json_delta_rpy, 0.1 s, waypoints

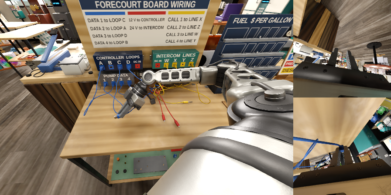R 417 -163 79, 9 74 -67, -94 28 18, 13. L 445 328 242, 65 0 -76, 0 100 0, 27. Base. Head -40 43. Camera 104 -53 472, 56 -47 -68, -64 -77 0

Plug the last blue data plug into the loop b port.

{"right": {"position": {"x": 9.0, "y": 3.6, "z": 16.8}, "rotation": {"roll": 1.7, "pitch": 4.9, "yaw": -7.9}, "grip": 0.03}, "left": {"position": {"x": -0.2, "y": -0.1, "z": -0.2}, "rotation": {"roll": 0.2, "pitch": 0.1, "yaw": 0.3}}, "base": {"forward": 0.0, "left": 0.2, "turn_left": 0.0}, "head": {"pan": 1.0, "tilt": 0.0}}
